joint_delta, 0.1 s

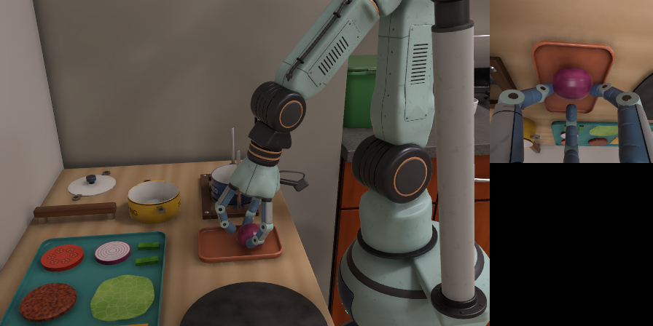R joints -24 -18 144 -15 30 -36, 264 105 35, 27 5 -96, 30 94 14, 45, tips 0 -36 146, 29 23 146, -15 9 141. Torso joints 175. Base. Camera 230 860 510, 3 -91 -40, -100 -3 -1

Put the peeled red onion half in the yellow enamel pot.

R523469488466495540485t500514496i488481494m500500500
